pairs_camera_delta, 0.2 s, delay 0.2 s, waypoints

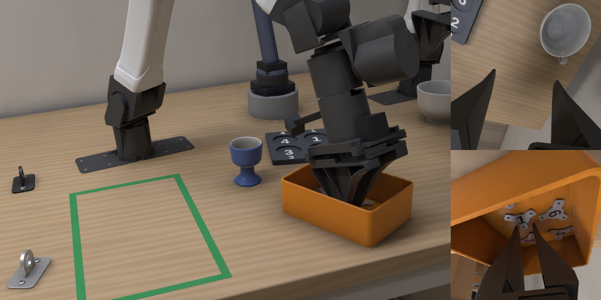R 155 74 713, 27 96 8, 84 -27 48, 18. L 345 -163 884, 7 88 46, 91 -25 33, 75. Camera 1178, -7 -92 -40

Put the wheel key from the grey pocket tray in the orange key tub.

R: position x=-1 y=-44 z=-22 rotation rx=+0.3 ry=-0.2 rz=+0.6 grip=+26 | L: position x=-1 y=-1 z=+0
